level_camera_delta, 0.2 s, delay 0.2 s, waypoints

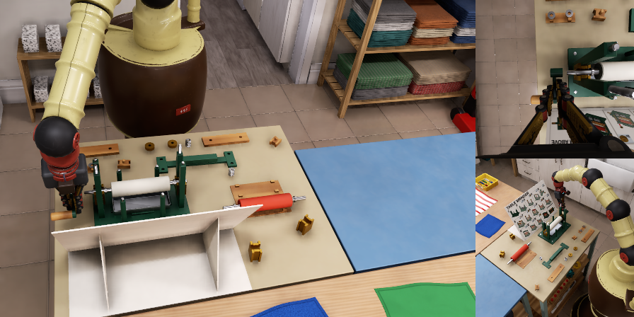R -306 923 794, -6 97 23, 96 -1 27, 7. Base. Camera 1017, 7 68 73, 99 -11 0

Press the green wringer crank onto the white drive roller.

R508500501500500500493 B501500500
